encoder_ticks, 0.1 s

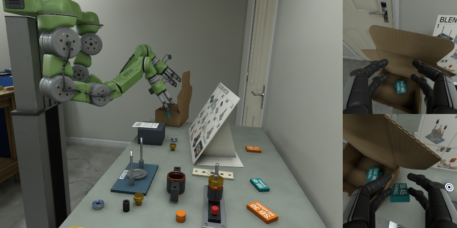R joints -47 -8 71 57 18 -114 160, 502 137 128, 52 9 -85, 16 -99 0, 33, tips 18 -25 147, 18 24 146, -18 25 147, -18 -26 147. L joints 16 -24 65 103 55 -117 118, 542 264 240, 77 -5 -64, -6 -100 1, 52, tips 18 34 146, 18 -33 146, -18 -34 147, -18 34 147. Torso joints 708. Base. Camera 474 -1178 432, 3 97 -26, 100 -2 3
1511,1953,2858,2692,2258,756,3866,33,18,-25,147,18,24,146,-18,25,147,-18,-26,147,2233,1780,2783,3220,2672,712,3391,52,18,34,146,18,-33,146,-18,-34,147,-18,34,147,708,0,0,2048

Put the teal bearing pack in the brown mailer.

1520,1912,2885,2722,2271,737,3864,33,18,-25,147,18,25,147,-18,11,143,-18,-12,143,2343,1796,2750,3182,2774,732,3262,56,18,36,146,18,-36,146,-18,-36,147,-18,36,147,708,0,0,2048
